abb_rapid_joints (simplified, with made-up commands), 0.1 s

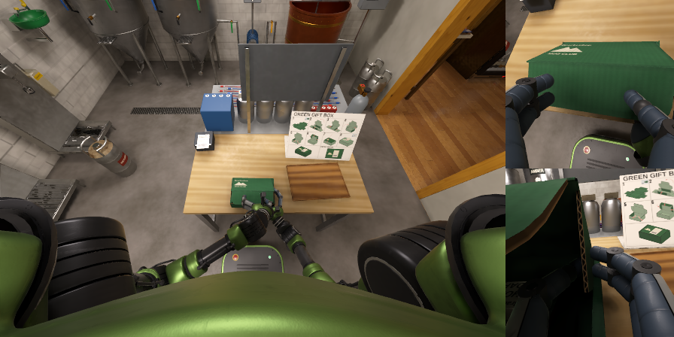R joints -14 -20 69 142 -50 -65, 443 -111 94, 100 2 6, 2 -100 1, 0, tips 0 -9 144, 12 8 145, -12 9 146. L joints -60 -19 119 -20 -58 137, 367 -12 183, 69 25 -68, 8 -96 -27, 80, tips 0 49 146, 12 -48 146, -12 -48 147. Torso joints 758. Base. Camera 97 -1 947, 50 0 -87, -1 -100 0
T_ROB_R: MoveAbsJ [-13.7,-19.5,68.9,142.3,-49.6,-65.1], v10, fine, tool0;
T_ROB_R: g_MoveTo 0.2;
T_ROB_R: Set_thumb [0.0,-8.9,144.4];
T_ROB_R: Set_index [11.5,8.2,145.2];
T_ROB_R: Set_middle [-11.5,8.7,145.7];
T_ROB_L: MoveAbsJ [-60.0,-19.3,119.1,-19.9,-58.3,136.5], v10, fine, tool0;
T_ROB_L: g_MoveTo 79.8;
T_ROB_L: Set_thumb [0.0,48.7,145.9];
T_ROB_L: Set_index [11.5,-48.1,146.3];
T_ROB_L: Set_middle [-11.5,-48.3,146.6];
Set_torso [758.0];
Set_base [0.0,0.0,0.0];

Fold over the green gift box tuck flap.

T_ROB_R: MoveAbsJ [-14.2,-20.5,70.1,142.9,-49.2,-65.4], v50, fine, tool0;
T_ROB_R: g_MoveTo 5.8;
T_ROB_R: Set_thumb [0.0,-11.9,144.4];
T_ROB_R: Set_index [11.5,12.2,145.2];
T_ROB_R: Set_middle [-11.5,12.7,145.7];
T_ROB_L: MoveAbsJ [-52.5,-20.7,121.6,-3.5,-58.5,112.9], v800, fine, tool0;
T_ROB_L: g_MoveTo 80.0;
T_ROB_L: Set_thumb [0.0,48.3,146.0];
T_ROB_L: Set_index [11.5,-48.4,146.3];
T_ROB_L: Set_middle [-11.5,-47.7,146.1];
Set_base [0.1,0.0,0.0];
